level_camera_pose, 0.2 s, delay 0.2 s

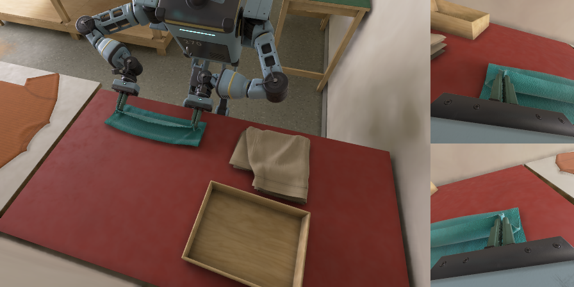R -441 782 680, -25 37 -89, -96 -1 27, 4. L -93 782 584, -26 38 -89, -96 0 28, 4. Base. Camera 833, 0 85 53, 100 0 0
R390695420475537411404499527004 L477696396474538411404500528004 B500500500

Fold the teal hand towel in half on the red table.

R390697421474533409404499527000 L477697398474533409404500528000
